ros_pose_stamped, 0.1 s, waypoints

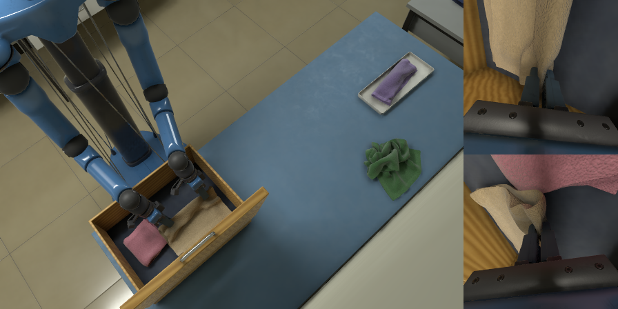R 589 -97 885, 42 28 -86, -90 -1 -44, 9. L 589 83 886, 44 7 -90, -90 -1 -44, 11. Base. Camera 1160 -95 2425, -37 22 -90, 63 77 -7
right_pose: {position: {x: 0.5894, y: -0.0970, z: 0.8848}, orientation: {x: -0.707, y: 0.657, z: -0.060, w: 0.255}}
right_gripper: {position: 0.0087}
left_pose: {position: {x: 0.5887, y: 0.0832, z: 0.8857}, orientation: {x: -0.696, y: 0.681, z: -0.135, w: 0.182}}
left_gripper: {position: 0.0114}
base: {forward: 0.0000, left: 0.0000, turn_left: 0.000}

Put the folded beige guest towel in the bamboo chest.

right_pose: {position: {x: 0.5493, y: -0.0972, z: 0.8727}, orientation: {x: -0.707, y: 0.658, z: -0.059, w: 0.254}}
right_gripper: {position: 0.0046}
left_pose: {position: {x: 0.5486, y: 0.0828, z: 0.8728}, orientation: {x: -0.697, y: 0.681, z: -0.133, w: 0.180}}
left_gripper: {position: 0.0076}
base: {forward: -0.0001, left: -0.0005, turn_left: 0.000}
